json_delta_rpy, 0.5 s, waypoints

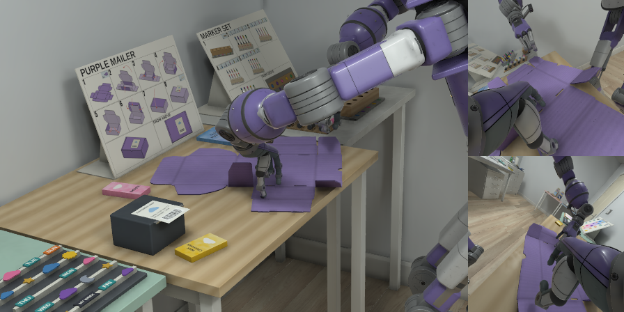R 345 -125 854, 3 11 -99, 25 96 11, 21, tips 17 22 106, 17 72 107, 6 43 74, -10 40 66. L 452 120 796, -13 3 -99, 18 98 1, 47, tips 12 -5 123, 15 -89 124, 6 -44 74, -10 -40 66. Base. Camera 42 1823 1548, 26 -90 -36, -96 -26 -5

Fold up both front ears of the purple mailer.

{"right": {"position": {"x": 1.0, "y": -14.6, "z": -18.2}, "rotation": {"roll": -0.1, "pitch": 0.0, "yaw": 0.0}, "grip": 0.21, "thumb": {"thumb_x": -0.1, "thumb_y": -0.2, "thumb_z": 0.0}, "index": {"index_x": -0.2, "index_y": -0.1, "index_z": -0.1}, "middle": {"middle_x": 0.0, "middle_y": -0.1, "middle_z": -0.3}, "ring": {"ring_x": 0.0, "ring_y": 0.0, "ring_z": 0.3}}, "left": {"position": {"x": -0.2, "y": 6.8, "z": -12.2}, "rotation": {"roll": 0.0, "pitch": 0.5, "yaw": -0.7}, "grip": 0.53, "thumb": {"thumb_x": -1.2, "thumb_y": 4.2, "thumb_z": -0.1}, "index": {"index_x": 0.5, "index_y": 0.2, "index_z": -0.4}, "middle": {"middle_x": 0.0, "middle_y": 0.5, "middle_z": -0.2}, "ring": {"ring_x": -0.2, "ring_y": 0.0, "ring_z": 0.2}}, "base": {"forward": 0.2, "left": -0.1, "turn_left": 0.0}}
